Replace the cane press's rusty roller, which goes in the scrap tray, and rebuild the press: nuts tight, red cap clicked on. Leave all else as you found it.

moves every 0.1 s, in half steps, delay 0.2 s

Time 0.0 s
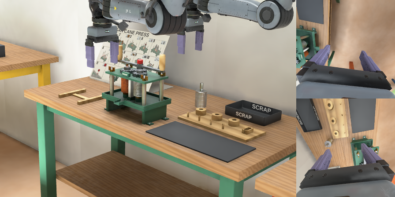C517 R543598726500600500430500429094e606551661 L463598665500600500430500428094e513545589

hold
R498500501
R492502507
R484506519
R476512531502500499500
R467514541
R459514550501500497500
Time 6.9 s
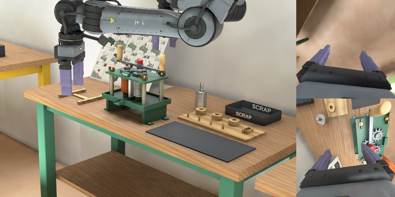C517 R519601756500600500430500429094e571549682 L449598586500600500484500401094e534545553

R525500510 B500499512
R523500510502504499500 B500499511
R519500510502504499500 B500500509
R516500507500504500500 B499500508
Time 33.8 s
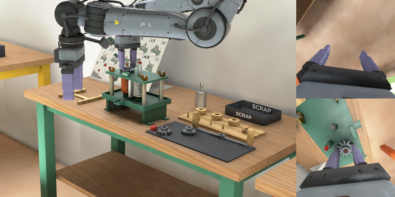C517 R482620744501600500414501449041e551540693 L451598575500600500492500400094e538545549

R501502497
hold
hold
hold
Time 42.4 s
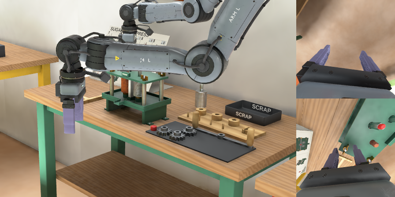C517 R483620766500600500490500400046e547554705 L451622575500600500492500400094e538567549

L498500501
hold
hold
R518502508
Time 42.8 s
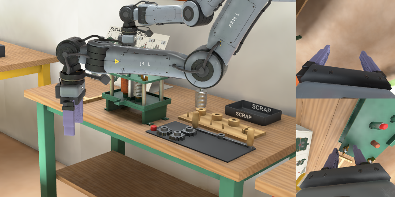C517 R483622766500600500490500400046e547557704 L451623575500600500492500400094e538570549

R535502519
R539502528
R528500532
R507500540
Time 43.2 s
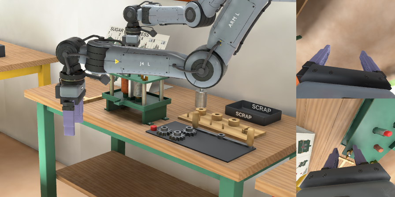C517 R487622768500600500490500400046e549558705 L451623575500600500492500400094e538570549

R485500540
R456498530
R435496515
R440494493
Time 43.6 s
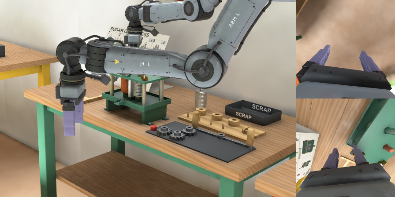C517 R487623776500600500490500400046e548553711 L452623575500600500492500400094e538570549

R462496474
R491502461
R513504456
R543504466
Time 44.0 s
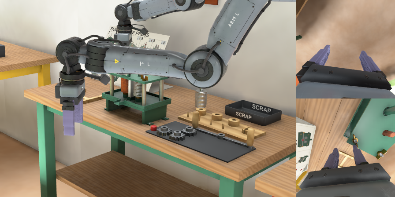C517 R477622774500600500490500400045e539544714 L451623576500600500492500400094e538570549

R567504485
R566504509
R541502529
R507498540
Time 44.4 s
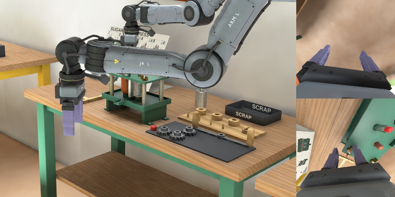C517 R487622769500600500490500400046e548557705 L451623575500600500492500400094e538570549

R485498540
R456496530
R435496515
R441496493
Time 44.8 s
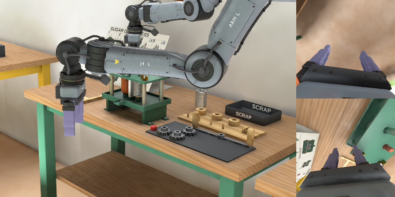C517 R487622776500600500490500400046e548553711 L452623575500600500492500400094e538570549

R464498473
R491502461
R513502456
R543504466
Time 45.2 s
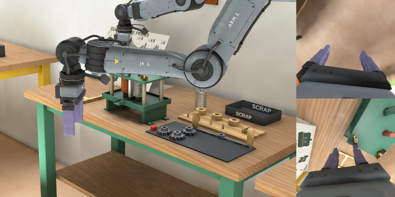C517 R477621774500600500490500400045e539544714 L451623576500600500492500400094e538570549

R567504485
R564504510
R541502529
R509498539
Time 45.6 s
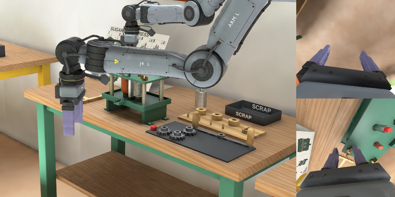C517 R487622768500600500490500400046e548557705 L451623575500600500492500400094e538570549

R486498542
R457496532
R434496517
R441496491
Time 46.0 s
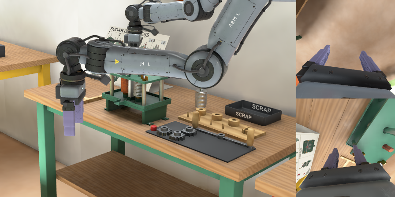C517 R487622776500600500490500400046e548553711 L452623575500600500492500400094e538570549

R463496471
R493502460
R514502458
R542504469
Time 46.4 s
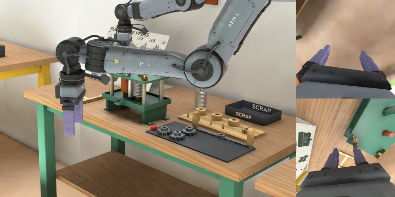C517 R477621774500600500490500400045e540544714 L451623576500600500492500400094e538570549

R567504485
R566504509
R541502529
R507498540
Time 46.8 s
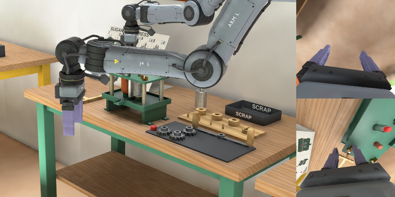C517 R487621769500600500490500400046e548557706 L451623575500600500492500400094e538570549

R485498540
R456496530
R434496517
R440494493
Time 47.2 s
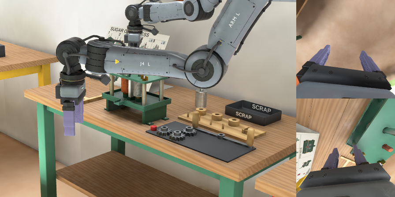C517 R487622776500600500490500400046e548553711 L452623575500600500492500400094e538570549

R464496473
R493504460
R514504458
R543504466
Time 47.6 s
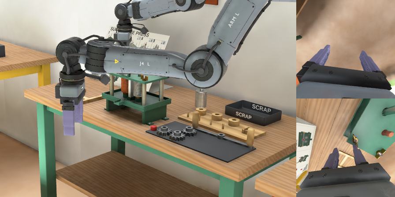C517 R477621774500600500490500400045e540544714 L451623576500600500492500400094e538570549

R566504483
R562504504
R536502516
R511498513
